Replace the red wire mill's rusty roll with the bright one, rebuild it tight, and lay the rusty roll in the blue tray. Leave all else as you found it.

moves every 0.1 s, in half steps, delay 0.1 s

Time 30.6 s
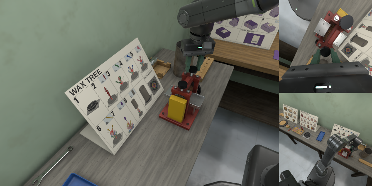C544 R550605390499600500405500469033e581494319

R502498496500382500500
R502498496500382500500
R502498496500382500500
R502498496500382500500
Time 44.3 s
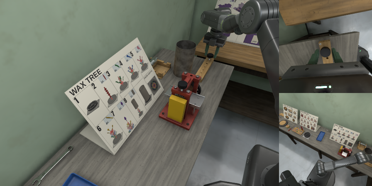C544 R600641471500600500580500440044e594551383

hold
hold
hold
R500480496
R500462494500504500500
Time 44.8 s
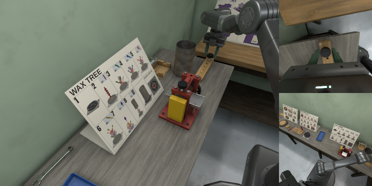C544 R600640471500600500580500440044e594550383

R491450480500520500500
R480448465500542500500
R465446444500568500500
R456446426500588500500
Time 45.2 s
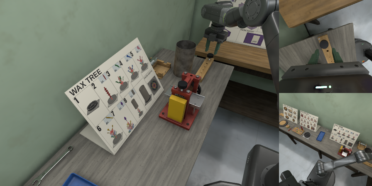C544 R596630464500600500558500419044e592538377

R452448416498600500500
R449454415498604500500
R447458415500606500500
R447460413500606500500
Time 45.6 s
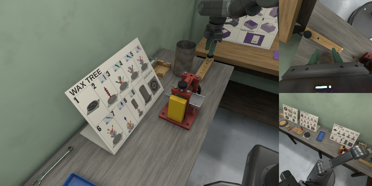C544 R586621449500600500496500400044e588525366

R447460413498606500500
R447464413498608500500
R447466413498608500500
R449466413500606500500
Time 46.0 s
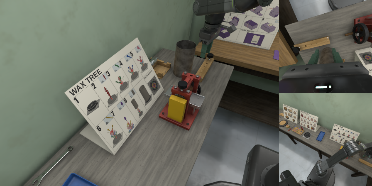C544 R573612428500600500420500440044e583508347

R449466413500606500500
R447468413500606502500
R447470415498608502500
R447472415498608502500
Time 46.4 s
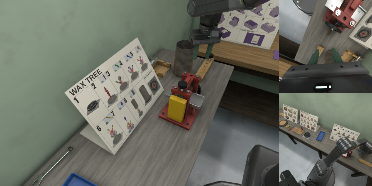C544 R562606410500600501401500515044e582500332

R447474413500608500500
R447474413500606500500
R449476413500606500500
R449478415498608502500
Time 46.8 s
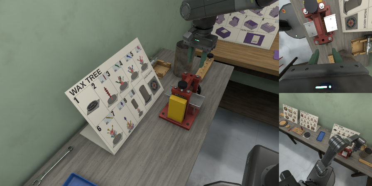C544 R551601391501600501441500581044e582494318

R447482415498608502500
R449486415500606500500
R454494420500596500500
R460504432500584502500
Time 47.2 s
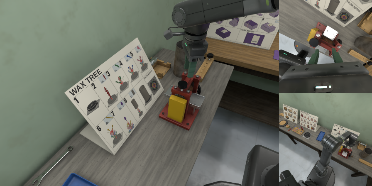C544 R540598374501600501513499599044e583491307

R474518455500558502500
R485528475498532500500
R493534490498512500500
R498530498
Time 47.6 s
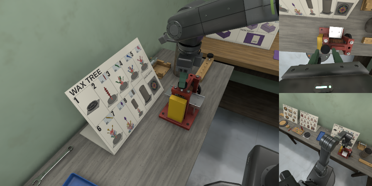C544 R536603367501600500541500591044e580491306

R502518498
hold
hold
hold
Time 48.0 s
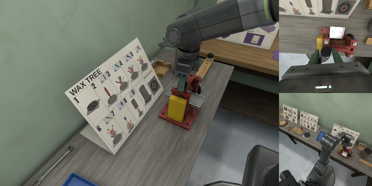C544 R536606367500600500541500591044e579492307

R502498500500500500480
hold
hold
R500500498
hold
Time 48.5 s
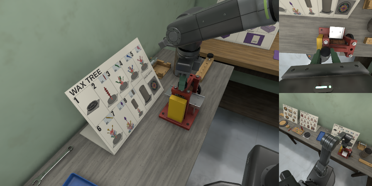C544 R536606367500600500541500591033e579492307

hold
R500500498500474500500
R500500498500428500500
R500500498500394500500
R500500498500382500500
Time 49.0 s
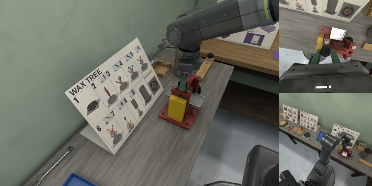C544 R536606367501600500508500600033e579492307

R500500498500380502500
R500500496500382502500
R500500496500382500500
R500500496500382500500
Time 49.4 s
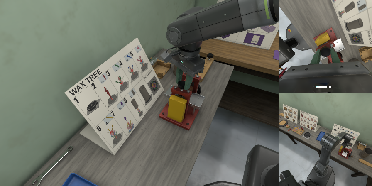C544 R536606368500600500436500577033e579491307

R500500496500382500500
R500500496500382500500
R500500496500382500500
R502500496500382500500
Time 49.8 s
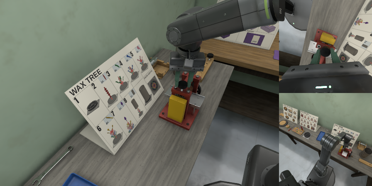C544 R536606368500600500401500490033e579492307

R502500496500382500500
R502500496500382500500
R502500496500382500500
R502500496500382500500
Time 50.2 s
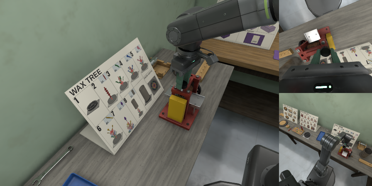C544 R536606368500600500444500417033e579491307

R502500496500382500500
R502500496500382500500
R502500496500382500500
R502500498500382500500
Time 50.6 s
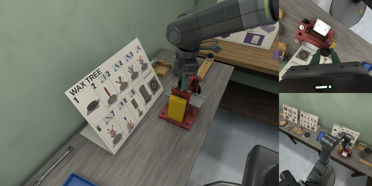C544 R536606367500600500528500404033e579491307

R502500498500382500500
R502500498500382500500
R502500498500382500500
R502500498500382500500
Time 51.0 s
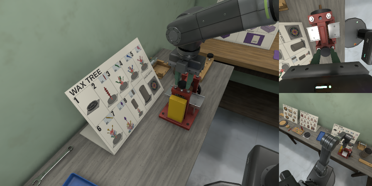C544 R536606367500600500587500450033e579492307

R502500498500382500500
R502500498500382500500
R500500498500408500500
R500500498500454500500
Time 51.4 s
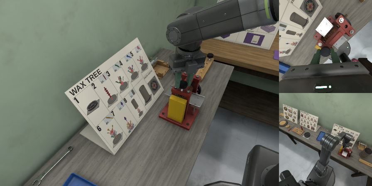C544 R536605367500600500591500543033e579491307

hold
hold
R500500498500500500511
hold
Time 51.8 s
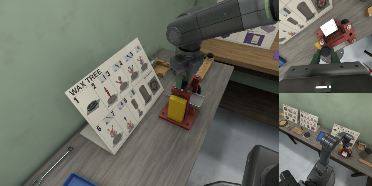C544 R536605367500600500585500553033e579491307

hold
hold
R502498500500508500500
R502498500500550500500
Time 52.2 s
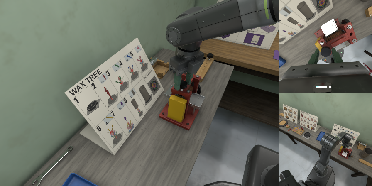C544 R536606367500600500586500551044e579492307

R502498500500594500500
R500500498500614500500
R500500498500616500500
R502498498500618500500
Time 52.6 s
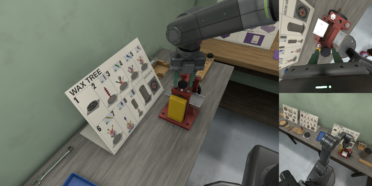C544 R536606367500600499597500477044e579492307

R502498498500618500500
R502498498500618500500
R500500500500618498500
R500500500500618498500
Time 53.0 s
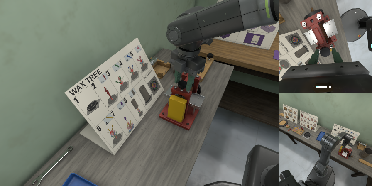C544 R536605367500600500544500410044e579492307

R500500498500618500500
R502498498500618500500
R502498498500618500500
R500500500500618500500
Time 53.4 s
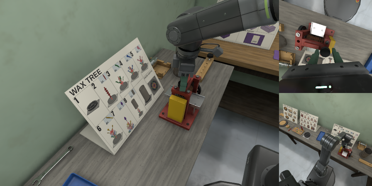C544 R536606367500600500460500408044e580491307

R500500498500618500500
R502498498500618500500
R502498498500618500500
R502498500500618500500
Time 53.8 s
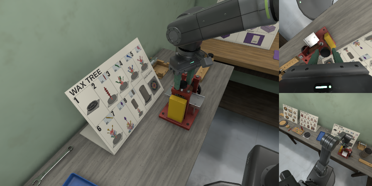C544 R536605367500600500404500472044e580491307

R500500500500618500500
R500500498500618500500
R500500498500618500500
R502498498500618500500
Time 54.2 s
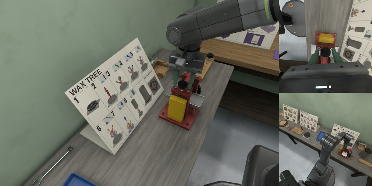C544 R536606367500600500417500556044e579491307

R502498500500618500500
R502498500500618500500
R500500498500618500500
R500500498500618500500
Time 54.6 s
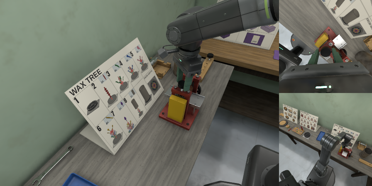C544 R536606367500600500490500600044e579492307

R502500498502610500500
R502498500502568500500
R500498498500524500500
hold
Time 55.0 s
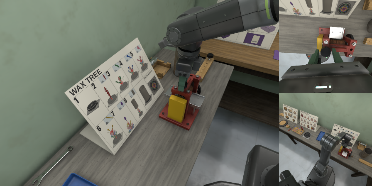C544 R536606367500600500541500591044e579491307

R502500498500500500500
R502498498500500500480
hold
hold
hold
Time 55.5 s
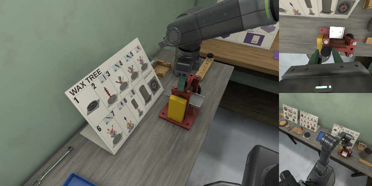C544 R536605367500600500542500591044e580491307

hold
R500500498
R500500498500492500500
R500500498500452500500
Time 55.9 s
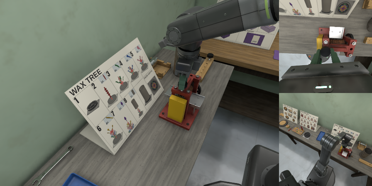C544 R536605367500600500541500591033e579491307

R500500498500408500500
R500500498500386500500
R500500498500382500500
R500500496500380500500
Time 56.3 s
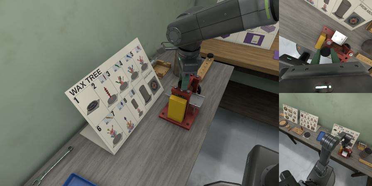C544 R536605367500600500476500597033e580491307

R500500496500380500500
R500500496500382500500
R500500496500382500500
R500500496500382500500
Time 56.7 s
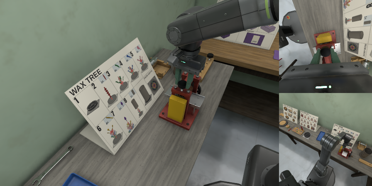C544 R536605368500600500410500544033e580491307

R500500496500382500500
R500500496500382500500
R502500496500380500500
R502500496500380500500
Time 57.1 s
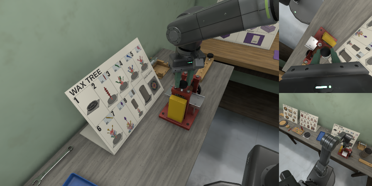C544 R536605368500600500409500459033e580491307

R502500496500382500500
R502500496500382500500
R502500496500382500500
R502500496500382500500
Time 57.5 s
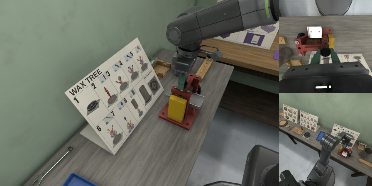C544 R536605367500600500473500404033e580491307

R502500496500380500500
R502500496500380500500
R502500498500382500500
R502500498500382500500
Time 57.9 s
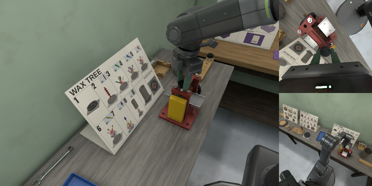C544 R536605367500600500548500412033e580491307

R502500498500382500500
R502500498500382500500
R502500498500382500500
R502500498500382500500
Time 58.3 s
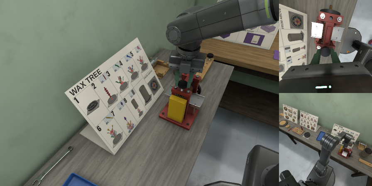C544 R536605367500600500600500491033e580491307

R502500498500390500500
R500500498500430500500
R500500498500474500500
hold
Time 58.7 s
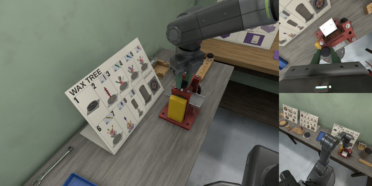C544 R536605367500600500586500552033e580491307

hold
R500500498500500500511
hold
hold
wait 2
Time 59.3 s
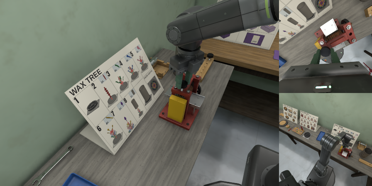C544 R536605367500600500585500552044e580491307

hold
R502498500500508500500
R502498500500548500500
R502498498500592500500
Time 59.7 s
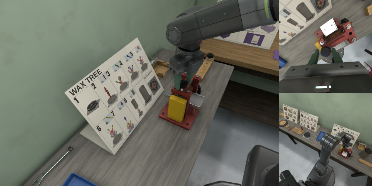C544 R536605367500600500588500547044e579491307

R500500498500614500500
R500500498500618500500
R502498500500618500500
R502498500502618500500
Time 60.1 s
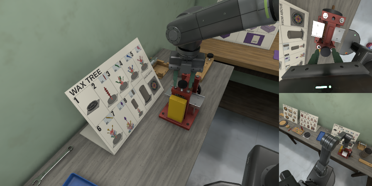C544 R536605367500600499590500456044e580491307

R502498498500618500500
R500500498500618500500
R500500500500618500500
R500500498500618500500
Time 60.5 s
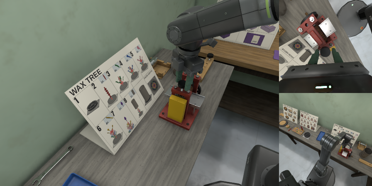C544 R536605367500600500524500403044e580491307

R502498498500618500500
R502498498500618500500
R500500498500618500500
R500500500500618500500
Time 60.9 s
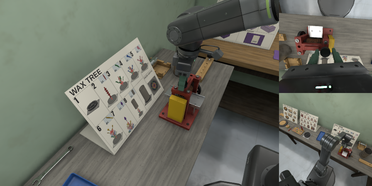C544 R536605367500600500441500419044e580491307

R500498500500618500500
R502498498500618500500
R502498498500618500500
R502500498500618500500
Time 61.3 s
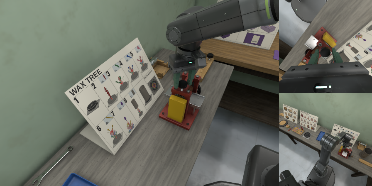C544 R536605367500600500401500483044e580491307

R500500500500618502500
R500500500500618502500
R502498498500618500500
R502498498500618500500
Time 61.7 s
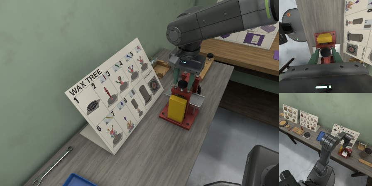C544 R536605367500600500431500573044e580491307

R500498498500618500500
R502500498500618500500
R502500498500618500500
R502498500500610500500
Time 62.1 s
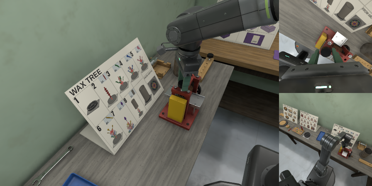C544 R536605367500600500512500599044e580491307

R500498500500568500500
R500500498500524500500
hold
hold
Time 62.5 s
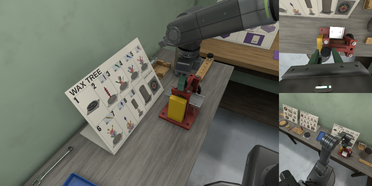C544 R536605367500600500541500591044e580491307

R502498500502500500480
hold
R500498498500500500500
hold
R500500498500492500500
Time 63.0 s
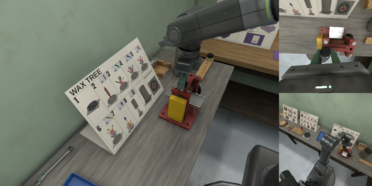C544 R536605367500600500542500591033e580491307

R500500498500452500500
R500498498500408500500
R500498498500386500500
R500498498500382500500
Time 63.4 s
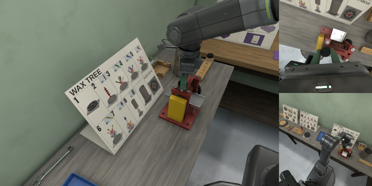C544 R536605367500600500498500600033e580491307

R500498498500382500500
R500498496500382500500
R500498496500382500500
R500498496500382500500
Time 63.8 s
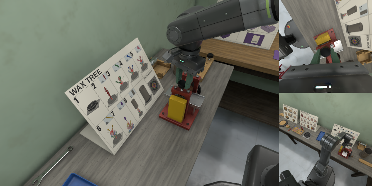C544 R536605368500600500422500562033e580491307

R500498496500382500500
R500498496500382500500
R502498496500382500500
R502498496500380500500
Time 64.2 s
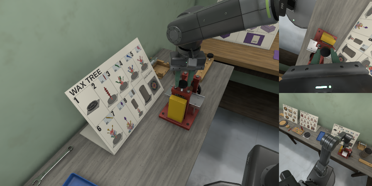C544 R536605368500600500402500480033e580491307

R502498496500380500500
R502498496500382500500
R502498496500382500500
R502498496500382500500
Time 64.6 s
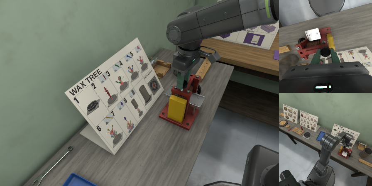C544 R536605367500600500444500417033e580491307

R502498496500382500500
R502498496500382500500
R502498496500382500500
R502498498500382500500
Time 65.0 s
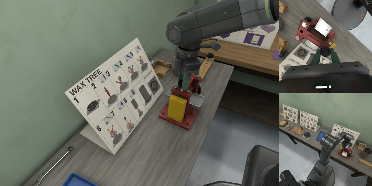C544 R536605367500600500538500407033e580491307

R502498498500382500500
R502498498500382500500
R502498498500382500500
R502498498500382500500
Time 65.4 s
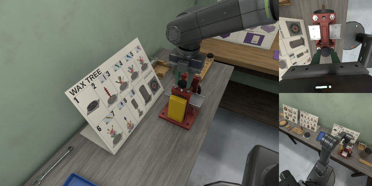C544 R536605367500600500595500470033e580491307

R502498498500382500500
R502498498500390500500
R500498498500430500500
R500500498500474500500
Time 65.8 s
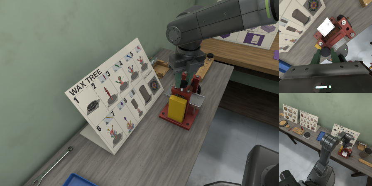C544 R536605367500600500588500548033e580491307

hold
hold
R500500498500500500511
hold
hold
